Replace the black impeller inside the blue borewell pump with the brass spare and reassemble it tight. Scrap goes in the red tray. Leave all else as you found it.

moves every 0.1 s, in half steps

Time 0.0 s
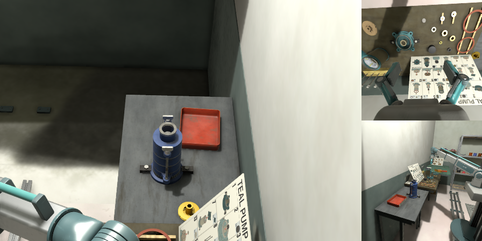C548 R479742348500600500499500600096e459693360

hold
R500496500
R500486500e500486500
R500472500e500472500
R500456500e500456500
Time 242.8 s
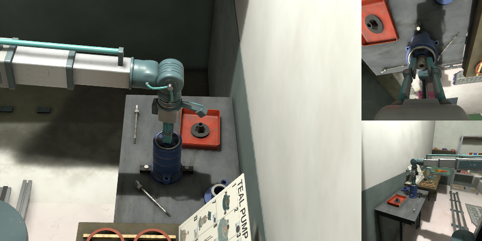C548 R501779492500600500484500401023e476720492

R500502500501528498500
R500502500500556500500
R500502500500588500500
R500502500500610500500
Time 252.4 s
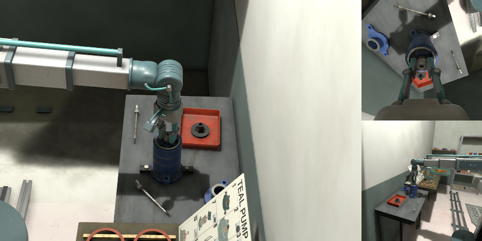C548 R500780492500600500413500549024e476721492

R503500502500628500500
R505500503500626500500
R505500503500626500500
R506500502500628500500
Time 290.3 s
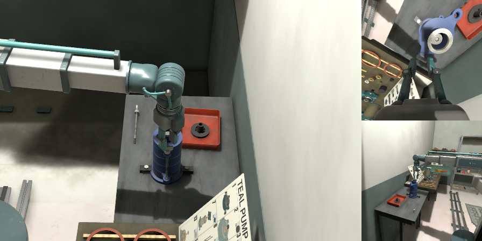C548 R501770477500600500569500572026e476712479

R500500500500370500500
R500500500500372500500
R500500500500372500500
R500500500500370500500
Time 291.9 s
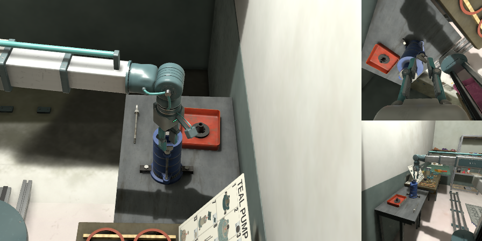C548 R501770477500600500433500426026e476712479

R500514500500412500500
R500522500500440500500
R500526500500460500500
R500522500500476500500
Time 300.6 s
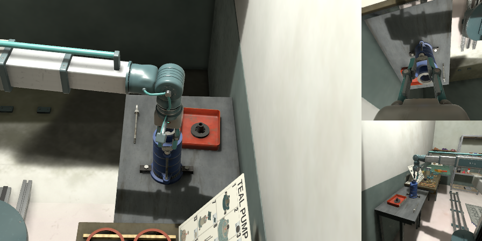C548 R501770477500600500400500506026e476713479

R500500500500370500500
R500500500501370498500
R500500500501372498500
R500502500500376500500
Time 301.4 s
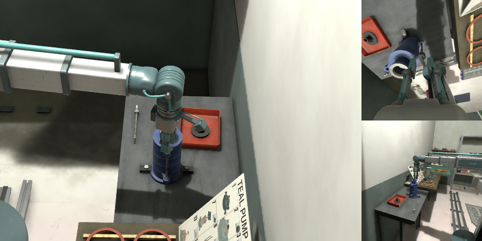C548 R501772477500600500469500405026e476715479

R500518500
R500508500500492500500
hold
R500500500500500500474
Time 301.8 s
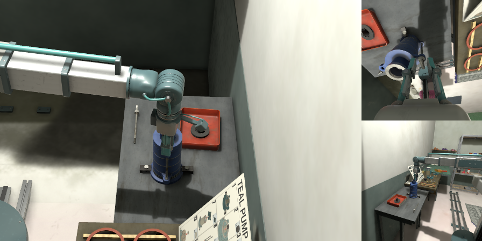C548 R501775477500600500477500403026e476717479

hold
hold
hold
hold
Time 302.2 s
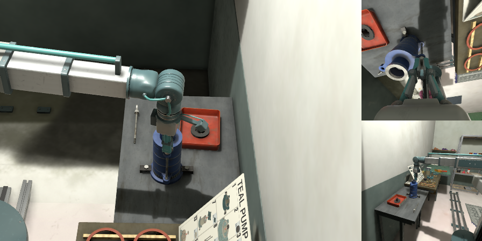C548 R501775477500600500476500403005e476717479

hold
R500500500500504500500
R500500500500526500500
R500500500500556500500
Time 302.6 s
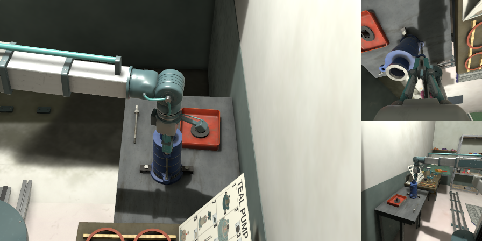C548 R501775477500600500472500404005e476717479

R500500500500586500500
R500500500500606500500
R500500500500618500500
R500500500500622500500
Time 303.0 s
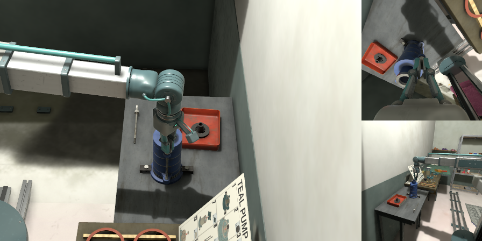C548 R501775477500600500423500436005e476717479

R500500500500624500500
R502500501500622500500
R502500501500622500500
R502500501500622500500
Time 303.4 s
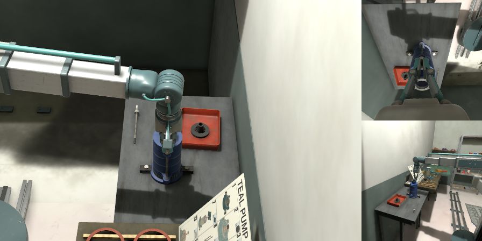C548 R501775477500600500400500506005e476717479

R502500501500624500500
R502500501500624500500
R502500501500624500500
R502500501500622500500
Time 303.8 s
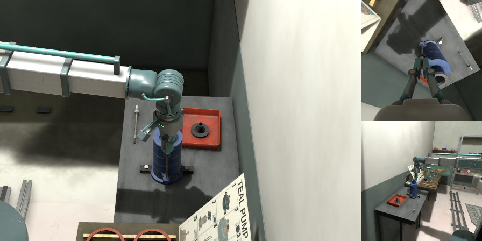C548 R501775477500600500431500573005e476717479

R502500501500622500500
R502500501500620500500
R502500501500608500500
R502500501500590500500
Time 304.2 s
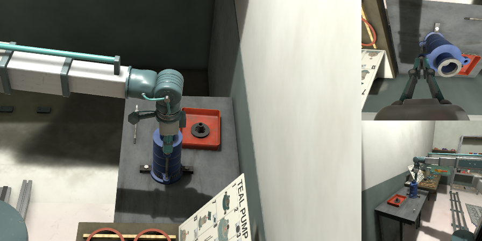C548 R501775477500600500497500600005e476717479

R502500501500558500500
hold
hold
hold
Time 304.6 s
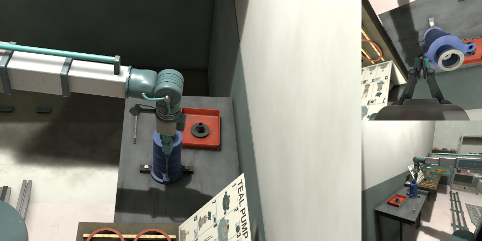C548 R501775477500600500522500598005e476717479

hold
R503500499500500500520
hold
hold
R500500500
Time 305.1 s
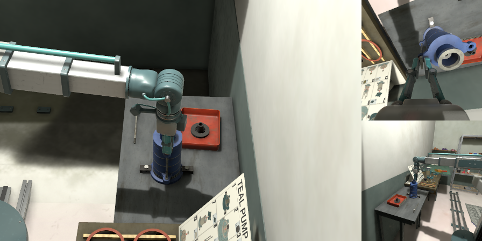C548 R501775477501600500523500597012e476717479

hold
hold
R500494500
R500482500
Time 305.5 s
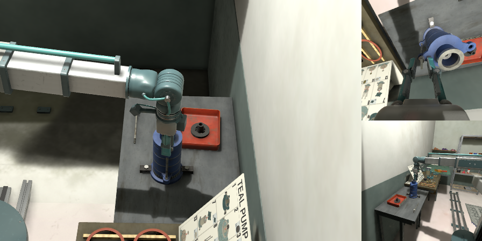C548 R501775477500600500522500597026e476717479

R491470504497496501500
R476458511494490501500
R456458524487478501500
R439462540480466502500
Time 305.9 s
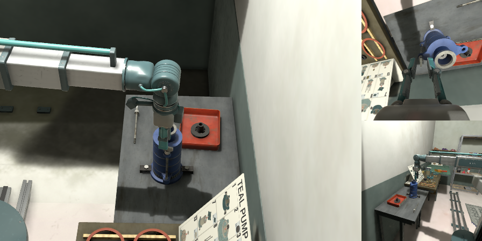C548 R497768479500600496517504599026e472711483

R434482562473454504500
R442508584467444507500
R455532600464438512500
R468550610461434516500
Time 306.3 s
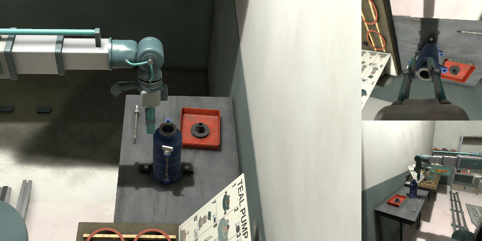C548 R487768492500598478485522596026e462712503

R475558614461434520500
R476562615459436524500
R476562615459438526500
R476560615461440532500
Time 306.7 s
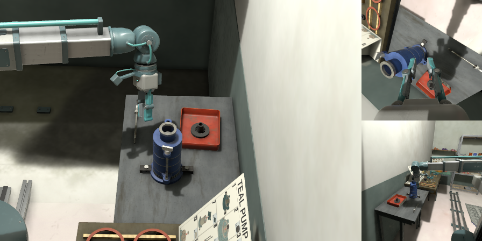C548 R483779513501589454445539574026e458725532

R476560615460442536500
R478562616461446539500
R476562615460448541500
R476562615460450544500
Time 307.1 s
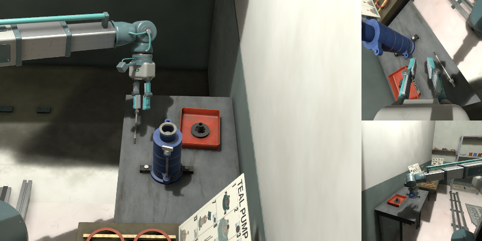C548 R479788531501577436419538545026e456742560

R477560614460454548500
R478558612462458549500
R480554601465464547500
R481548585471472541500
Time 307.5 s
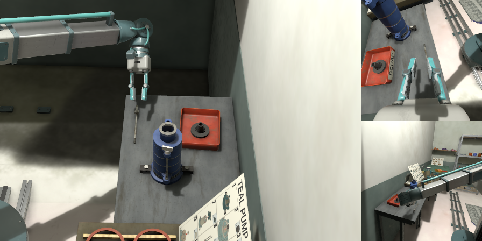C548 R475800553502558418401515508026e454760586

R487540561478480531500
R492534538487488520500
R497524519
R497514508498498503500
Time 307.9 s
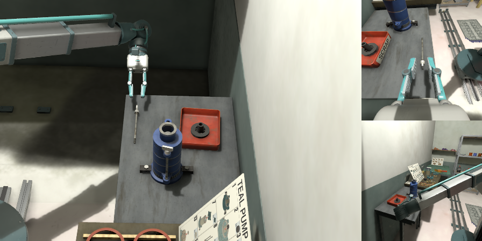C548 R473806562502549413400501498026e454770596

hold
hold
hold
R500510493
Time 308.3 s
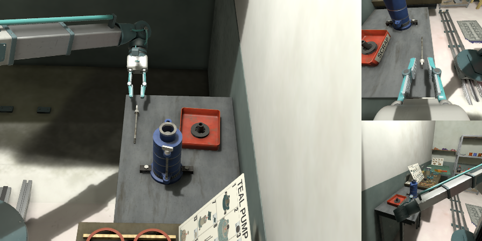C548 R473807562502549413400500498026e454771597

R501522487
R500540481
R500552481
R500552488
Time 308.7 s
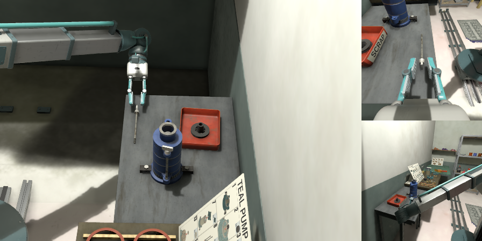C548 R473813559502549413400500498026e454776594

R500542496
R500524500
hold
hold
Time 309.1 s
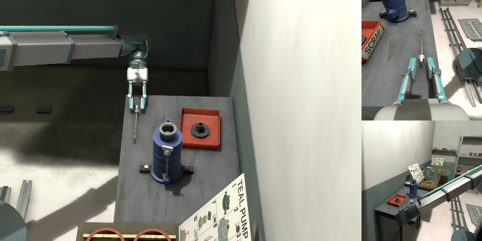C548 R473818559502549413400500498026e454781594

R500500500502500501474
hold
hold
hold
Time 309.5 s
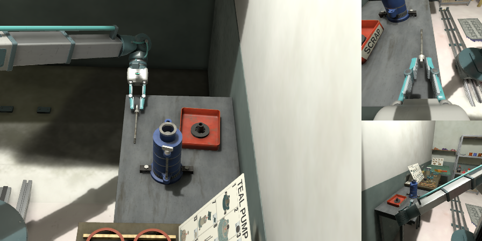C548 R473818558502549413400500498014e454781594

hold
hold
hold
hold
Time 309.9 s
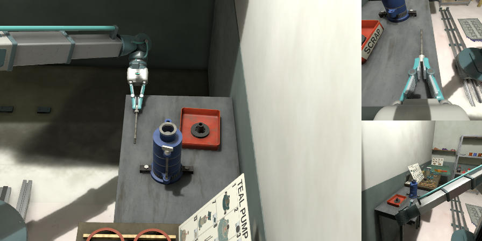C548 R473818558502549413400500498005e454781594

hold
R500494500
R500486500
R500474500
R500466500
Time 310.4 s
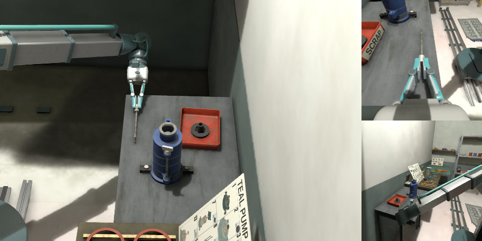C548 R473817559502550413400500498005e454779594

R500466500
R500474500498500499500
hold
R500494500
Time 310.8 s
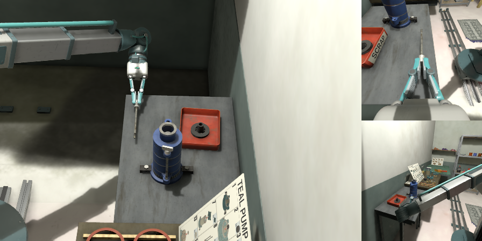C548 R473812558502549413400500498005e454775594

hold
hold
hold
R500494496502500497500
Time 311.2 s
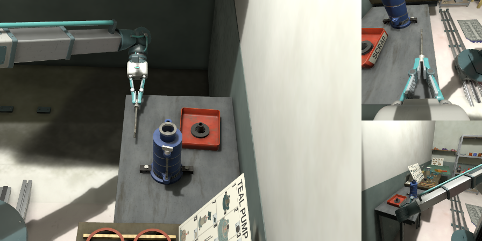C548 R473811558502549413400500498005e454774594

R502486489505502492500
R505472477512506484500
R509456468520510477500
R515438455528514468500
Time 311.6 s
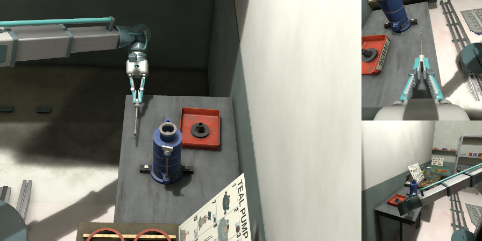C548 R474806554504556417401511502005e453768589

R517424444533518459500
R518412435539522454500
R518406431542524453500
R519404429545528452500
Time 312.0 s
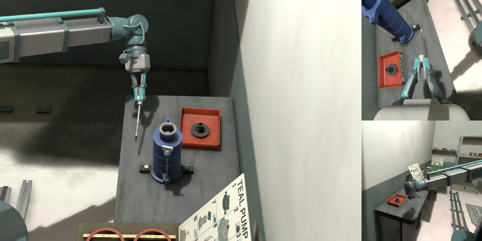C548 R477791543512572432409534521005e450747572

R519402429545530455500
R522402429549532457500
R522402429549534460500
R522402429550536463500
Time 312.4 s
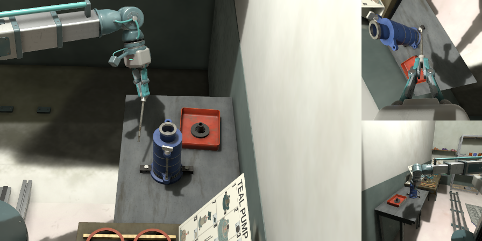C548 R481773530520586453427545551005e447724550

R521402430550536466500
R521402430551538468500
R521402430552538471500
R522402431552538474500
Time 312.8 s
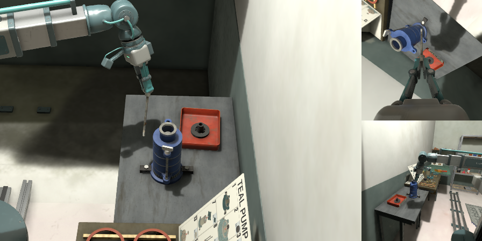C548 R485756518529593476450536579005e444706528

R526406433553538477500
R535418442551536480500
R545434455547534485500
R556456472539528487500
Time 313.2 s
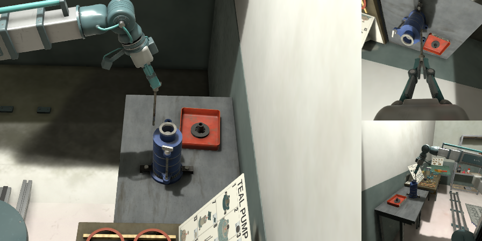C548 R491742508537593498473513595005e445693508

R559478485531522492500
R548496492520514494500
R530508498511506498500
R513508499506502499500
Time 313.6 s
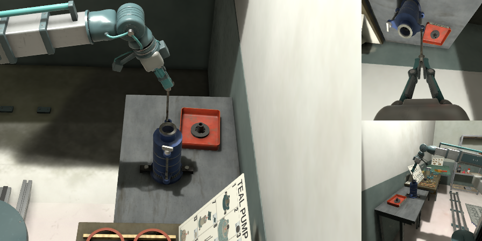C548 R499741507540591506481502598005e451692502

R504506500
hold
hold
R500500500500502500500
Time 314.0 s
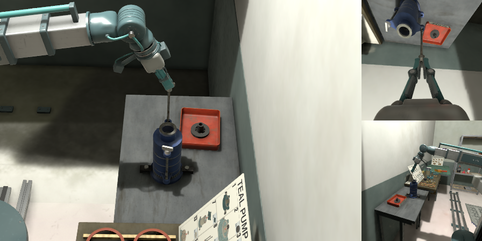C548 R499741507541591507481501598005e451693501

hold
hold
R500504500
R497506501503498499500
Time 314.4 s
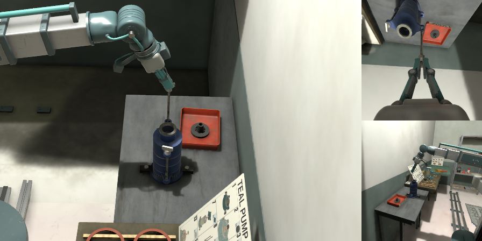C548 R499742507541591506482501598005e451693501

R497510501
R498512499
R500510500
hold
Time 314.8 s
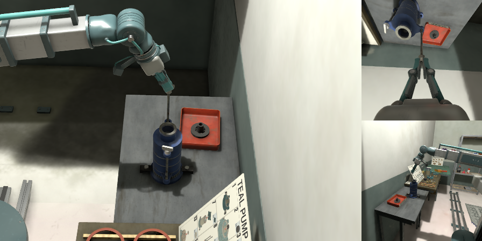C548 R499744507541591508481500598005e451695501

hold
hold
R500508500
R500518500
R500536500
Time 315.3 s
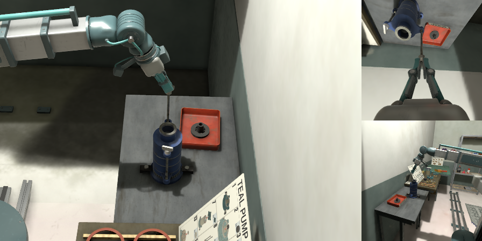C548 R499745507541591508481500598005e451696501

R500554500
R500576500
R500590500
R500596500
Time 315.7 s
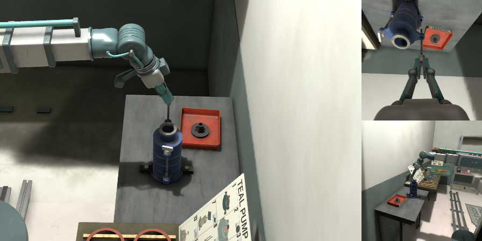C548 R499757507541591508481500598005e451706501

R500590500
R500572500
R500554500
R500536500
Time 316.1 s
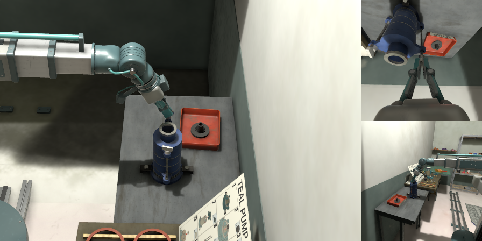C548 R499771507541591508481500598005e451718501

R500526500
R500514500
R501506498498502499500
hold
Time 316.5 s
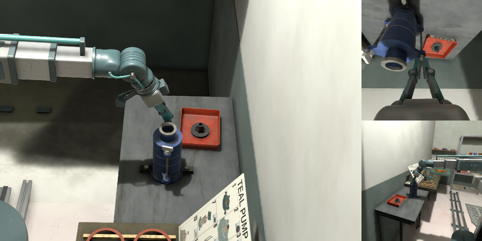C548 R499774507541591508481500598005e451720501

hold
hold
R501504498500500500518
hold
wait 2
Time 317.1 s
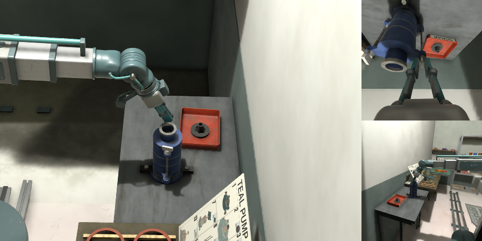C548 R499775507541591508481500598019e451721501

hold
hold
R500494500
R500484500
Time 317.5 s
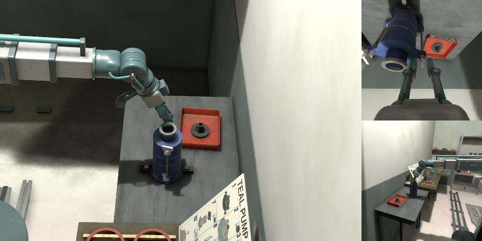C548 R499774507541591508481500598024e451720501

R500474500494492501500
R500470500489478502500
R500474500479456503500
R500480500471432505500
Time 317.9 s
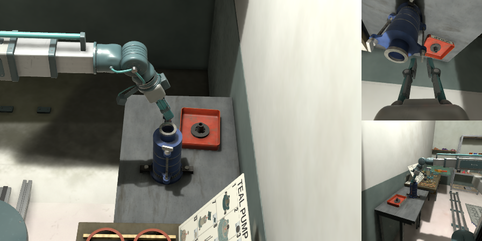C548 R499769507538592507465508593024e452716501

R500486500463412505500
R500488500461400509500
R498490499461396509500
R498488499465394511500
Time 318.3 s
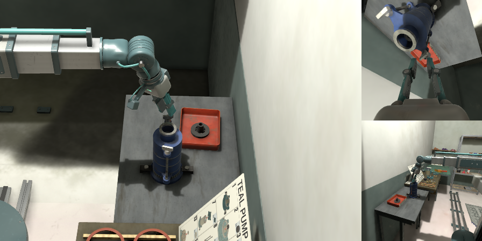C548 R499767507530595505418522553024e457713502

R500490500467392510500
R500490500470392509500
R502494501472392511500
R502498501475392510500
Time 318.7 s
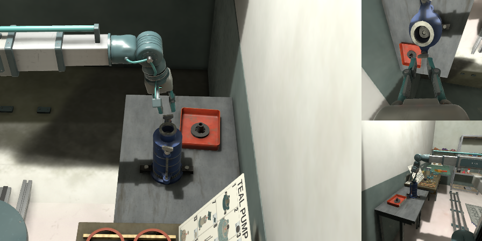C548 R499765507521598504402521496024e462710502

R503504502478390512500
R504508500480390513500
R504510500483388513500
R504512500484388514500
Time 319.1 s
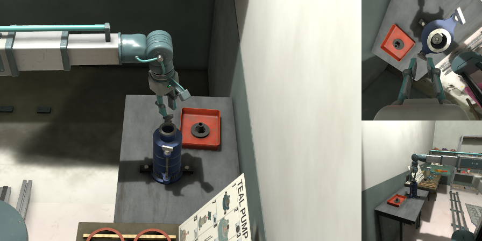C548 R500767507510599502432508427024e468710504

R504512500489392514503
R504512500491402513500
R504508500495420511500
R503506499497444508500
